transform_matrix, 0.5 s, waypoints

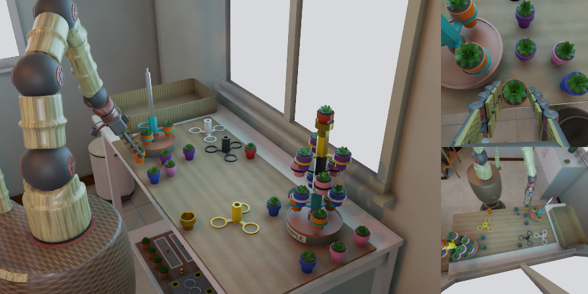R 533 258 88, 39 -19 -90, -43 -90 0, 47. Base. Camera -475 -963 992, 68 54 -50, 62 -79 -2
matrix: 0.815 -0.426 0.393 0.533 -0.382 -0.905 -0.189 0.258 0.436 0.004 -0.900 0.088; gripper: 0.047
base: 0.000 0.000 0.000

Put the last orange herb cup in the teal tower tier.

matrix: 0.715 -0.609 0.344 0.565 -0.544 -0.793 -0.273 0.357 0.439 0.008 -0.899 0.150; gripper: 0.044
